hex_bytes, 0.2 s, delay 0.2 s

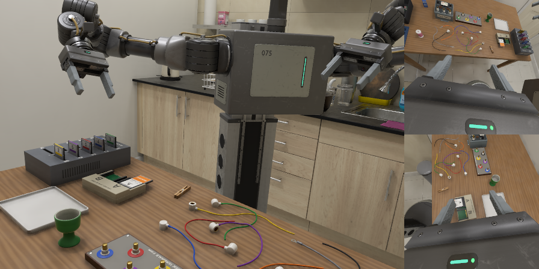R -258 148 859, 45 68 -58, -65 -20 -74, 78. L 351 86 858, -65 65 -41, -60 -10 80, 89. Camera 414, 1 28 96, 100 -5 0

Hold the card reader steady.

6EC7F88E589877082068F8EF7259C08A97357934CD
